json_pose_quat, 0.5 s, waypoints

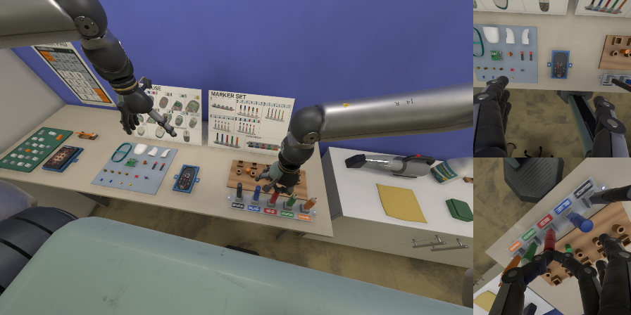R 399 -79 171, 0 -1 -100, 54 84 -1, 0, tips 0 -6 144, 23 78 145, 0 5 146, -23 78 145. L 446 378 329, 0 0 -100, 0 -100 0, 126, tips 0 76 145, 23 -74 147, 0 -74 147, -23 -74 147. Base. Camera 126 17 707, 57 12 -81, 21 -98 0
{"right": {"position": [0.399, -0.079, 0.171], "rotation": [0.003, 0.281, 0.960, -0.004], "gripper": 0.000, "thumb": [0.000, -0.006, 0.144], "index": [0.023, 0.078, 0.145], "middle": [0.000, 0.005, 0.146], "ring": [-0.023, 0.078, 0.145]}, "left": {"position": [0.446, 0.378, 0.329], "rotation": [0.002, -1.000, 0.000, -0.001], "gripper": 0.126, "thumb": [0.000, 0.076, 0.145], "index": [0.023, -0.074, 0.147], "middle": [0.000, -0.074, 0.147], "ring": [-0.023, -0.074, 0.147]}, "base": [0.000, 0.000, 0.000]}

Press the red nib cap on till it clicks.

{"right": {"position": [0.398, -0.081, 0.174], "rotation": [0.000, 0.281, 0.960, -0.006], "thumb": [0.000, 0.008, 0.137], "middle": [0.000, -0.019, 0.133], "ring": [-0.023, 0.079, 0.144]}, "left": {"position": [0.447, 0.378, 0.329]}}
